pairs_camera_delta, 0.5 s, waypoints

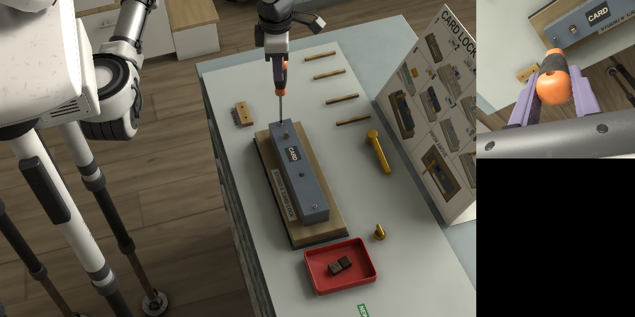R 87 -193 1308, 8 63 77, -5 78 -62, 31. Base. Camera 2013, -10 -63 -77

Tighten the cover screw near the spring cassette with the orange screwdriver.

position x=-1 y=-5 z=-5 rotation rx=-2.8 ry=-15.5 rz=-19.0 grip=-8 | base forward=+0 left=+0 turn_left=+0.0
